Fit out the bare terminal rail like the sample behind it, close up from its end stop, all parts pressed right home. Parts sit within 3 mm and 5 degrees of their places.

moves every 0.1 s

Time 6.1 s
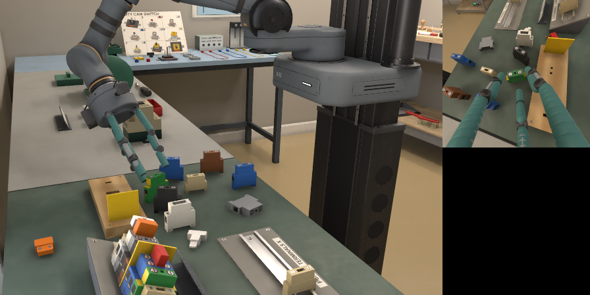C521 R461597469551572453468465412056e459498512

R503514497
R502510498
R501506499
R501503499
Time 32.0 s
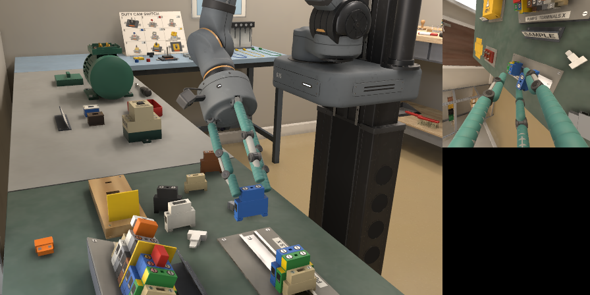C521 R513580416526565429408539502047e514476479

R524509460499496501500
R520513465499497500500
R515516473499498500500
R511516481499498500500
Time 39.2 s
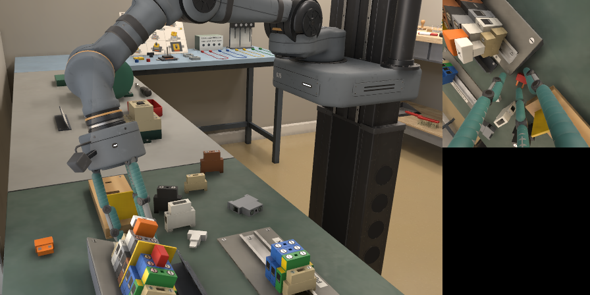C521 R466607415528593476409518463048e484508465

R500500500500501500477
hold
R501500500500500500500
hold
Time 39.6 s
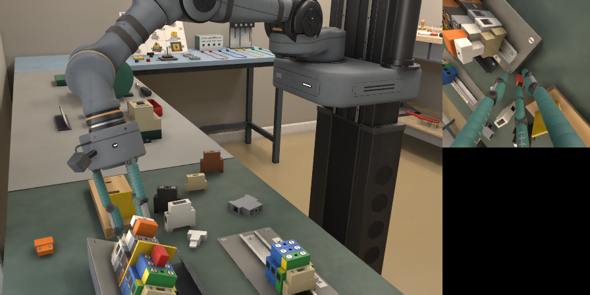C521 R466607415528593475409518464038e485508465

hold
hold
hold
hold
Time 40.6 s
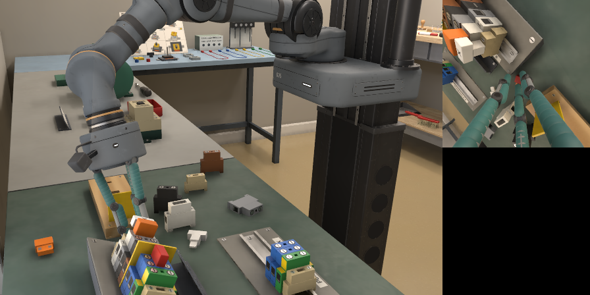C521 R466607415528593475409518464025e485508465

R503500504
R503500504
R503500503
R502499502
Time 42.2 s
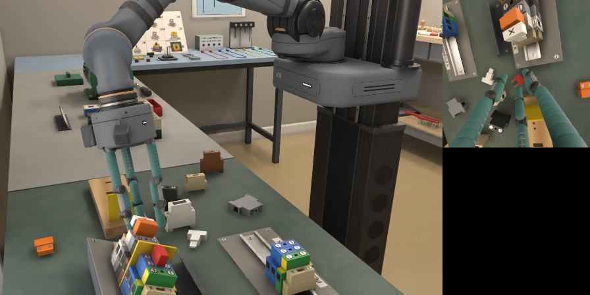C521 R467599417519596478444492418042e490495465

R499498500497475510500
R498498500497475510500
R499499500497475510500
R499499501498475510500
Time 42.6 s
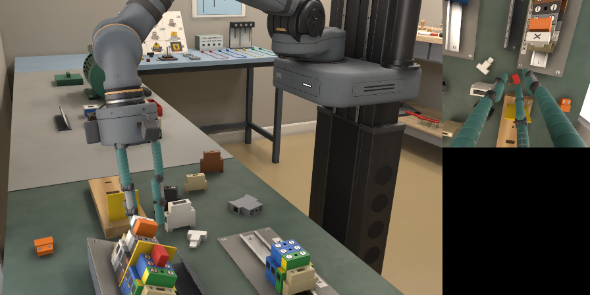C521 R466599417512597479480481404042e492491465

R499498500499475510500
R499498500499475509500
R499498501499475509500
R499498501499475509500
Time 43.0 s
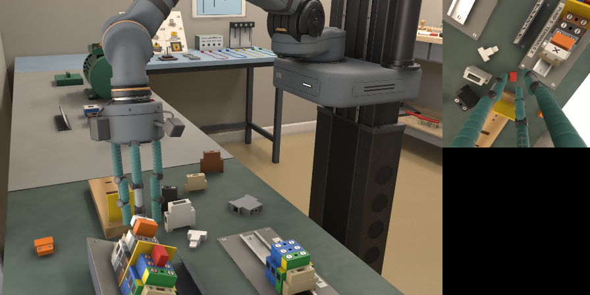C521 R466598417506598480520479404042e495489464

R499498500500475509500
R499498500501475509500
R500499500501475509500
R499499500501475509500
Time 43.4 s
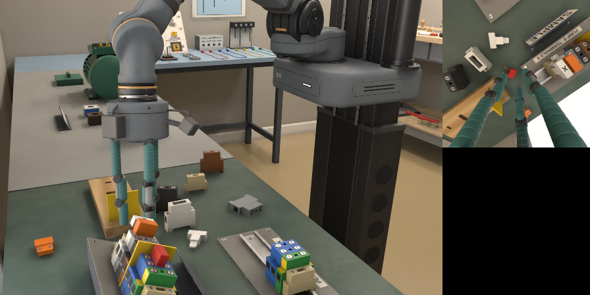C521 R466597417500598482557485419042e497486464

R499498500501475509500
R499498500502475509500
R499498501503475509500
R499498500503475509500
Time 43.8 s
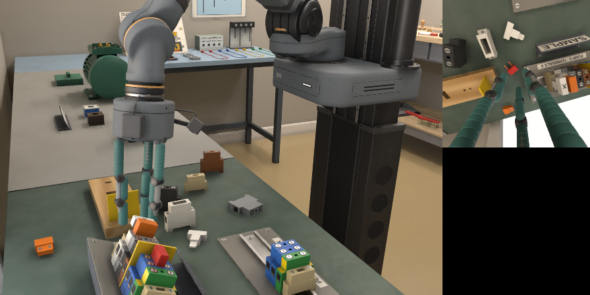C521 R465597417494598483581494442042e499484463

R499498500503476508500
R499499500503479507500
R499499500503483506500
R500500500502489504500
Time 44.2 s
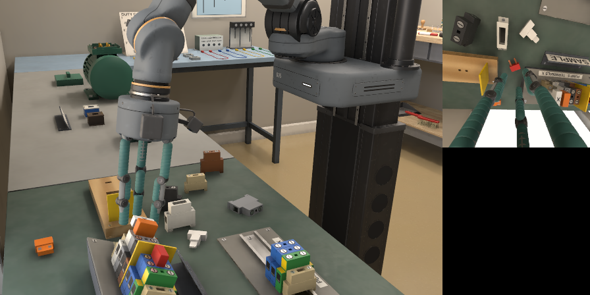C521 R465596418488598484597508475042e501483463

R500499500501493502500
hold
hold
hold
hold
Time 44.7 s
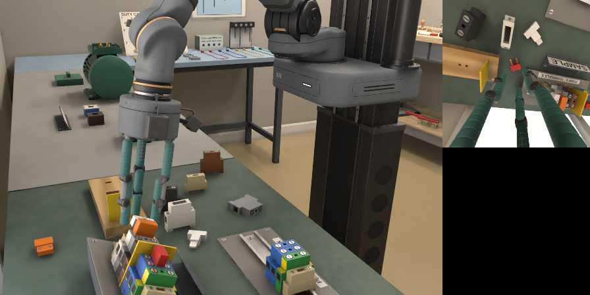C521 R465596418487598484598510481042e501482463

hold
R500503500
R500506499500499500500
R500511499500498500500
R500515498500497500500
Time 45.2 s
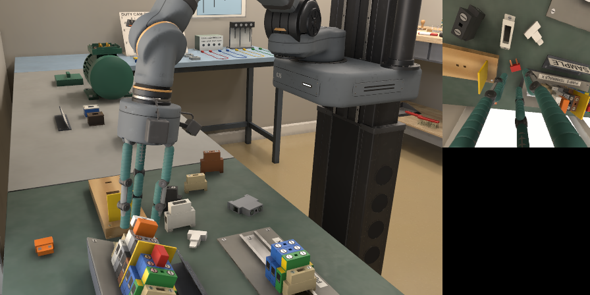C521 R465598417488598484598510483042e500484462

R500518498500497500500
R500518498500498500500
R499515499500498500500
R499511499
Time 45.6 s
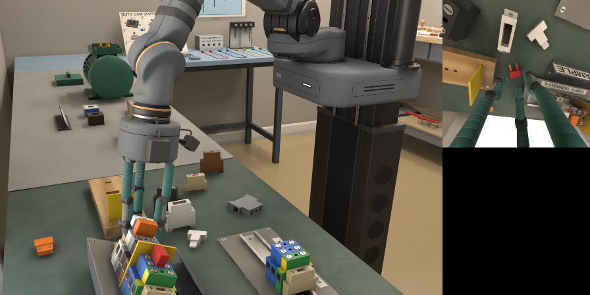C521 R465605417488598484599509487042e498489460

R500507500
R500504499
hold
hold
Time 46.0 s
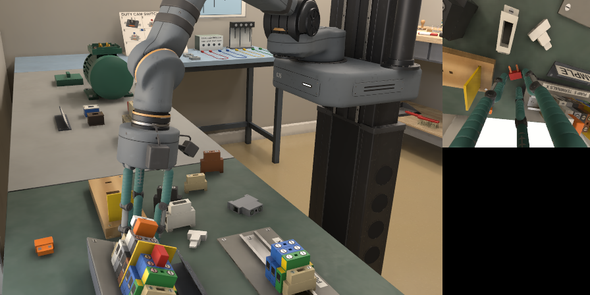C521 R465608416489598484599509487042e498491459

R500500501500500500478
hold
R500500500
hold
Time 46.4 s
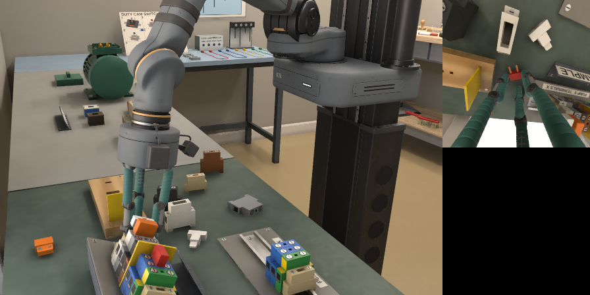C521 R465608416488598484599509487034e498491459

hold
hold
hold
hold
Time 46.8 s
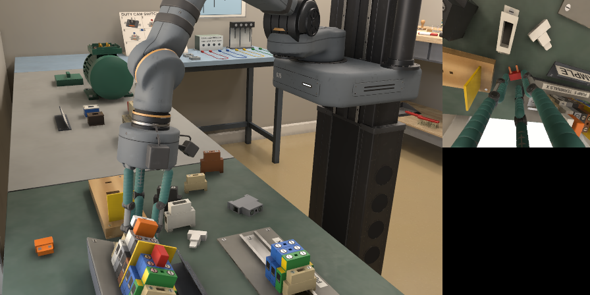C521 R465608416489598484599509487033e498491459

R500497500
R500493500
R501486501
R502479501500498500500
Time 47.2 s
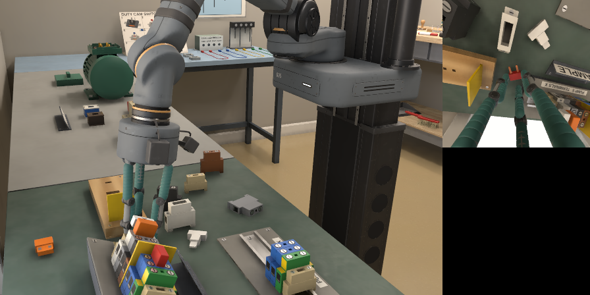C521 R465604416488598484599510487033e499489460

R504473502501496500500
R506469504501493500500
R510470507502488500500
R514474509502483499500
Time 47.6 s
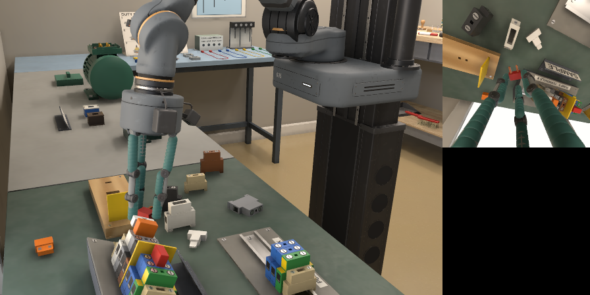C521 R467592418490598484599510498033e502479465

R518481510503479499500
R520489512503476499500
R522496513502473499500e506489507
R522499514502473499500e504491507
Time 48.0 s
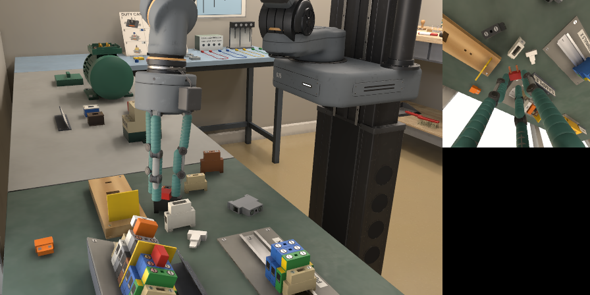C521 R476586423496599484594509533033e505473469

R522500513502473499500e502493507
R522501513501472498500e501495507
R522502513500472498500
R522503514500473499500
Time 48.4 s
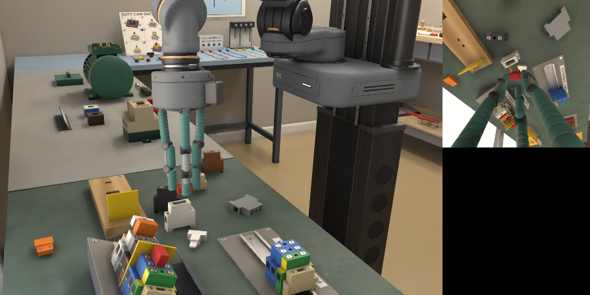C521 R485587429504599485573507568033e506470473

R523504514499473499500
R522507513499473498500
R520513512499474498500
R518519511499477498500
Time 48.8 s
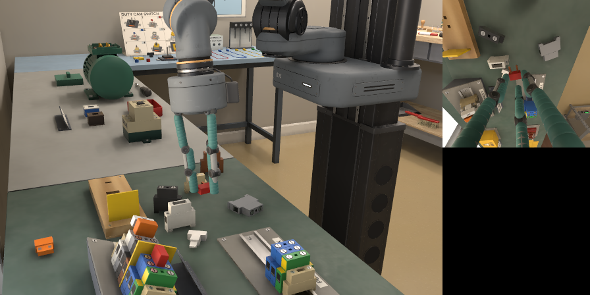C521 R494589434510599486546508589033e506470474

R515525510498481499500
R511528508498485499500
R507528505499491500500
R503526502499495500500
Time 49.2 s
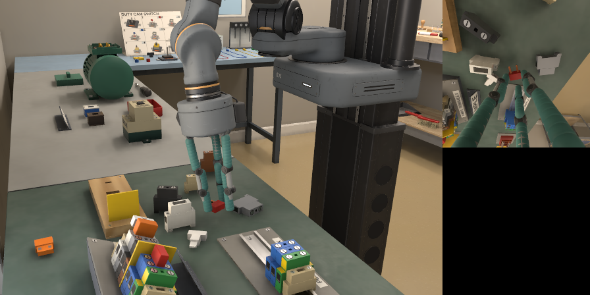C521 R500601438515598488520509598033e502476470

R501519501
R500512501500499500500
R500506501
R500503500
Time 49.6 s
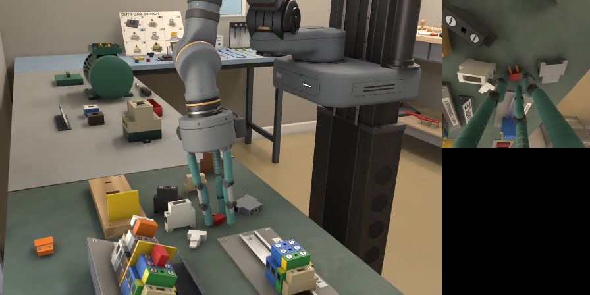C521 R500607438516598488518509598033e500481468

hold
hold
R500500500
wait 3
R500500500500500500510
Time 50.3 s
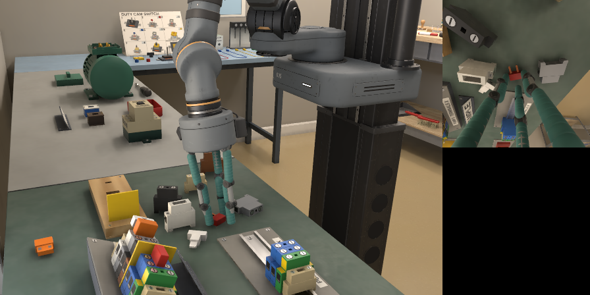C521 R500607438516598488518509598033e500481468

R500501499
hold
hold
hold
hold
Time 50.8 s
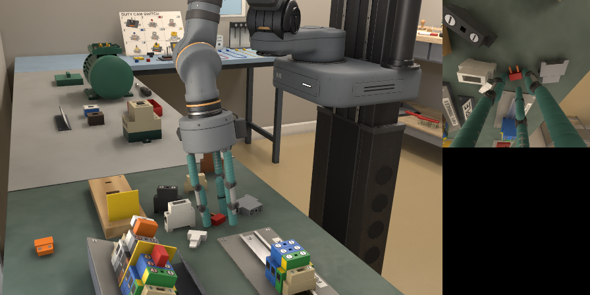C521 R500608438516598488518509598043e500481468

R499497501
R499493501
R499487501
R499482501501501501500
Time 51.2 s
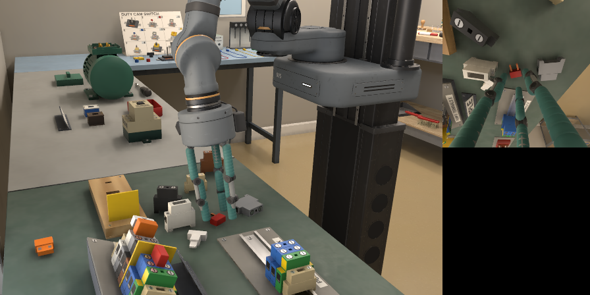C521 R500604439515598488518509598043e501478470

R499480501503504503500
R500481500505508505500
R502486500508512508500
R502491500511515511500
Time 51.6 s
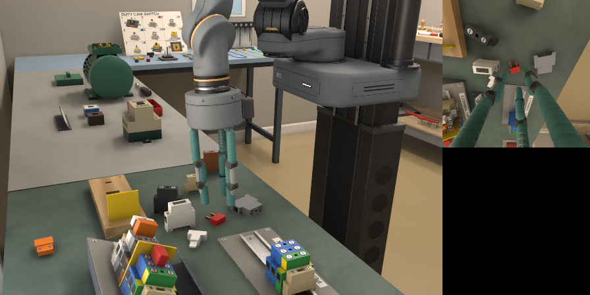C521 R500596439506600495531503595043e508472470

R502496499513517514500
R501498498513519516500
R501500498512520518500
R501500498510520520500
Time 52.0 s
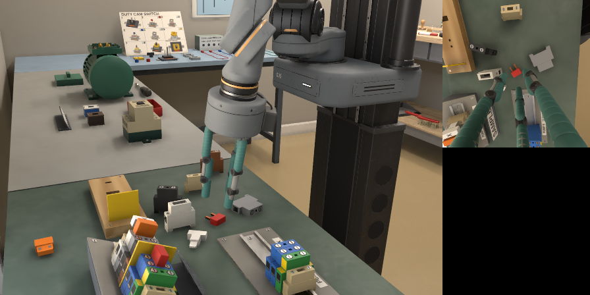C521 R500595438487598512553497585043e522473459

R501500497509519521500
R502500497508519521500
R502500498507518522500
R502500499506517523500
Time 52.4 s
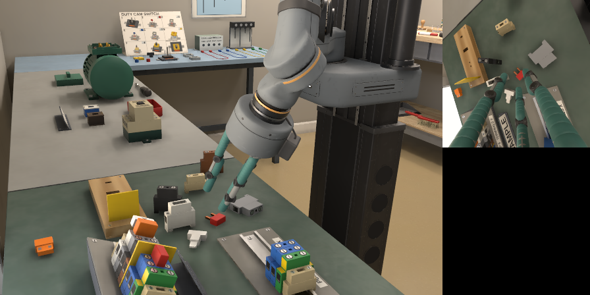C521 R501595438464588530574507567043e534481448

R502501499505516523500
R502501499504515523500
R501501499503512520500
R501501499502509516500
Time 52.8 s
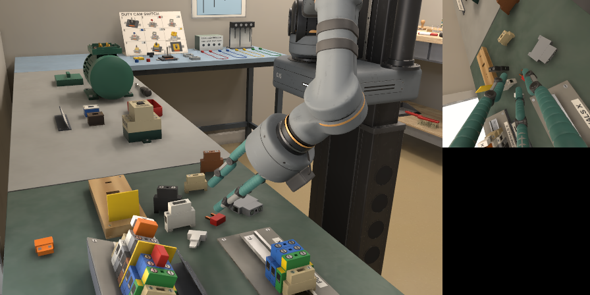C521 R501595437446570547581531549043e544494438

R501500500501506511500
R501500500501504507500
hold
R500501500500500501500
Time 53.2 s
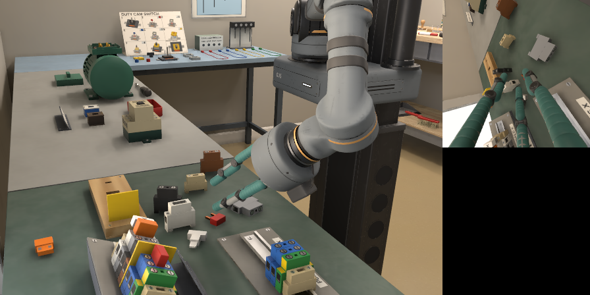C521 R502595437442564550581537545043e547500435

hold
R500500500
hold
hold
R499502501
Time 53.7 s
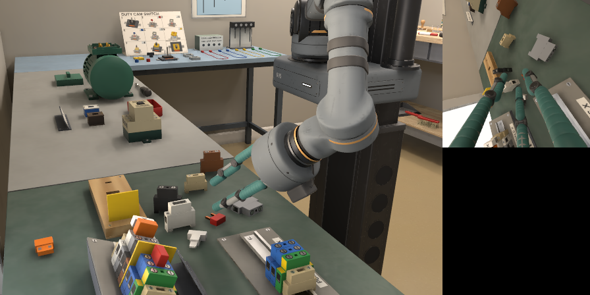C521 R502595437442564550581538546043e547500435

R499505501
R498509502
R496513503500501500500
R495515504
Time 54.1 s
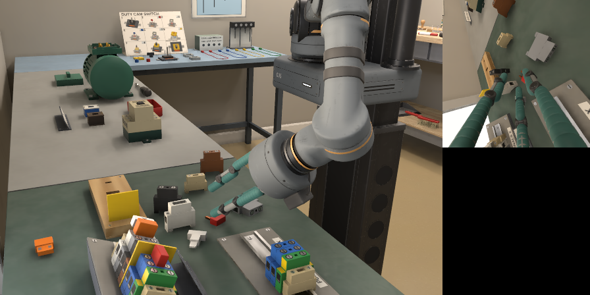C521 R500600438442564551581538545043e546503434

R495515504
R497513503
R498509502
R499505501500500499500
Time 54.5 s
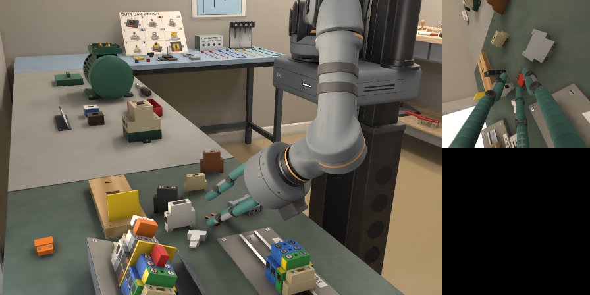C521 R499605439442564551581538545043e545507433

R499503500
hold
hold
R500500500500500500477
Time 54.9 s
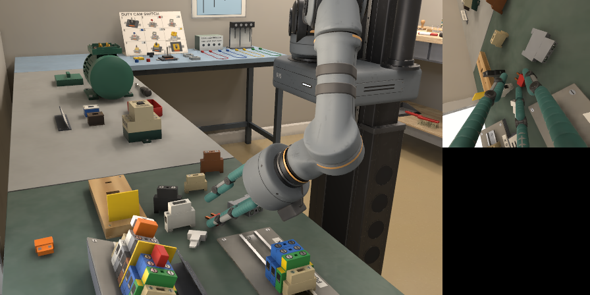C521 R499605439443564551581537545043e544508433

hold
hold
hold
hold
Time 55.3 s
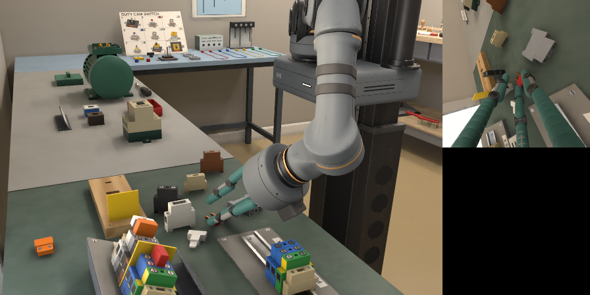C521 R499605439443564551581537545033e544508433

hold
hold
hold
R500497500
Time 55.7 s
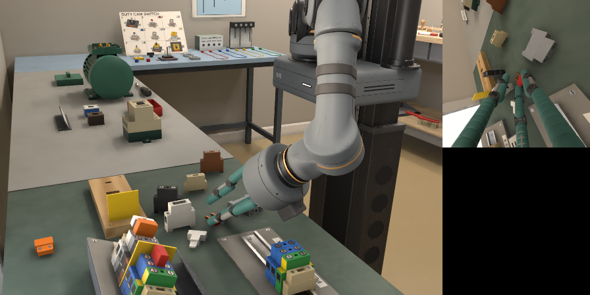C521 R499605439443564551581537545033e544508433

R500493500499500500500
R501489499498501501500
R502485498496502502500
R505482494493504504500
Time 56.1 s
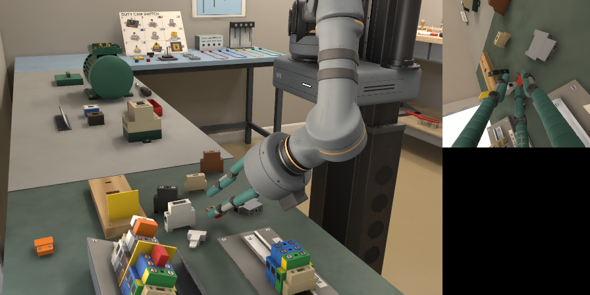C521 R499600439442566549581541541033e544503435

R507481492489507506500
R509482489485509508500
R510485487482510509500
R511487485480511509500
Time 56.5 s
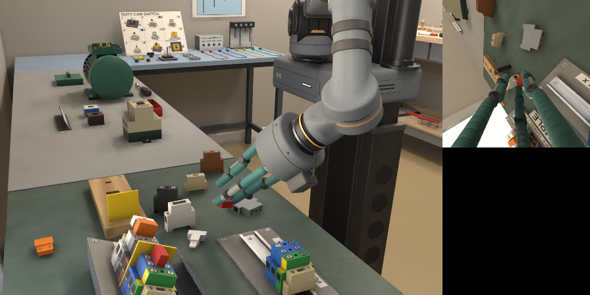C521 R503593433440569540579558519033e548494437

R512489485480512508500
R512491484479512507500
R512493484479513507500
R511494485478513507500
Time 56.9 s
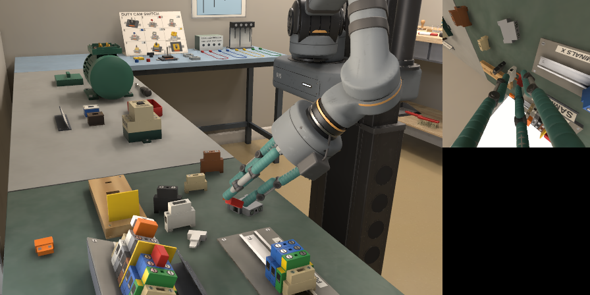C521 R508589427439573529573567484033e552488440

R511494484478513506500
R512495485478513505500
R512495485478513504500
R512496485478513503500
